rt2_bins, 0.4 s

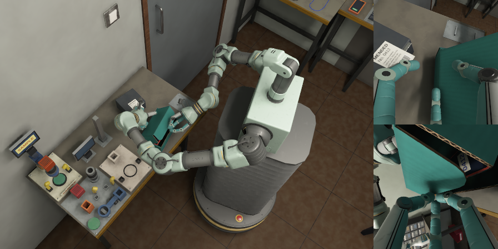R 433 84 113, 58 71 -40, -59 2 -81, 5, tips 0 -11 146, 8 5 146, -9 5 147. L 574 57 105, -13 -66 -74, -80 -36 47, 68, tips 0 42 147, 36 -21 147, -37 -21 146. Base. Camera 134 849 1647, 13 -46 -88, -93 -36 5

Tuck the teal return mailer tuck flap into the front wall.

0 128 128 126 146 151 113 246 128 128 128 128 128 128 128 128 128 125 128 129 126 104 127 133 128 128 128 128 128 128 128 128 128 128 128 128
